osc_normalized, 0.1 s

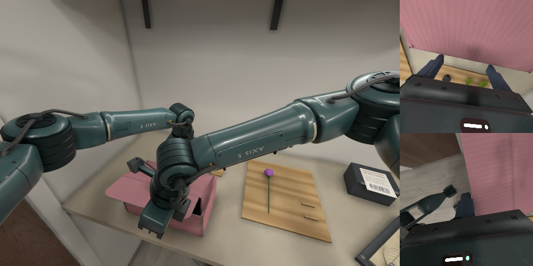R 337 99 163, 8 27 -96, 96 -29 0, 0. L 581 61 111, 8 -2 -100, 29 96 0, 100. Base. Camera 118 2 548, 84 2 -54, 2 -100 0

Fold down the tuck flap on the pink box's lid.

[0.028, -0.006, -0.010, 0.000, 0.000, 0.000, 1.00, 0.000, 0.000, 0.000, 0.000, 0.000, 0.000, -0.81, 0.000, 0.000, 0.000]
